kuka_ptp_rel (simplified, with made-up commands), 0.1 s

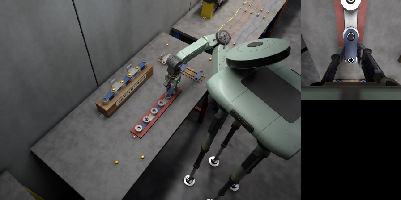R joints 47 108 -68 138 -62 90 -12, 480 135 62, 0 0 -100, 96 30 0, 35. Torso joints 597. Base. Camera -203 782 1259, 47 -33 -81, -58 -82 0

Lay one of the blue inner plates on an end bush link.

PTP_REL {A1 0.03, A2 -0.16, A3 0.09, A4 0.04, A5 -0.07, A6 0.02, A7 -0.43}
GRIP(46.8)
